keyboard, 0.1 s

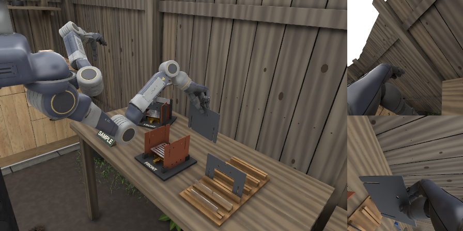R 155 407 940, 44 80 -41, 68 0 74, 0, tips 17 41 125, 24 55 125, 5 52 126, -10 44 56, -22 42 51. L -381 246 1304, 15 84 52, -23 54 -81, 96, tips 15 12 123, 21 -106 124, 4 -106 125, -13 -107 122, -28 -104 102. Base. Camera 695, 3 42 91, 100 -6 0

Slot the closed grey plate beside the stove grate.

R> a20 r2 w9 q1
